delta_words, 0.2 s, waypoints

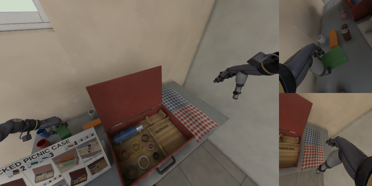R 394 266 334, 0 100 0, -5 0 100, 96, tips 15 -12 123, 21 106 124, 4 106 125, -13 107 122, -28 104 102. L -552 630 321, 4 100 5, -65 6 -76, 33, tips 15 -13 124, 14 -78 125, 6 -45 63, -10 -41 57, -22 -41 51. Base. Head -3 42. Camera 736, 0 67 75, 100 0 0

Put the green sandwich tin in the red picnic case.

R right 0 tipaway 0t500500500 L right 0 tipaway 0 close 15t501477496i503523495m500500500r501501500l500499500 B500500500
